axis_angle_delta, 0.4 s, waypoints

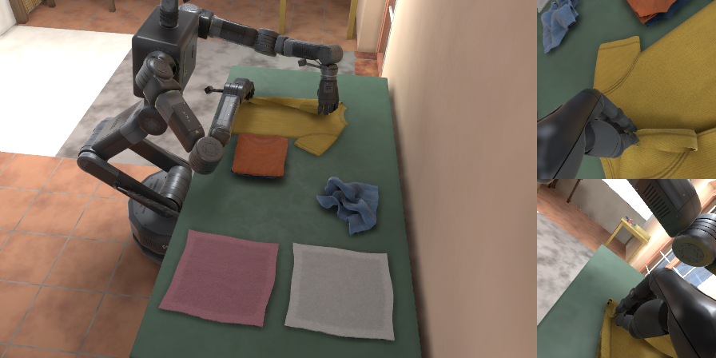R 293 46 832, 1 42 -91, 2 91 42, 0, tips 15 37 125, 22 51 126, 4 49 126, -12 47 122, -28 49 109. L 619 -4 841, -4 30 -95, -11 95 31, 0, tips 16 -40 125, 22 -53 127, 3 -48 124, -12 -47 122, -28 -49 109. Base. Camera 600 -1527 1878, -9 73 -68, 99 14 2

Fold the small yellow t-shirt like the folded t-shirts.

right position: 0.0 0.6 -0.3; thumb: 0.7 4.8 -3.0; index: -0.4 -2.8 -1.5; middle: 0.2 -1.5 -1.0; ring: 0.0 0.0 0.0; little: 0.0 0.0 0.0
left position: 0.0 0.0 -0.6; thumb: 0.6 -4.5 -2.9; index: -0.4 3.0 -1.6; middle: 0.2 1.0 -0.5; ring: 0.0 0.0 0.0; little: 0.0 0.0 0.0
base: 0.0 0.0 0.0
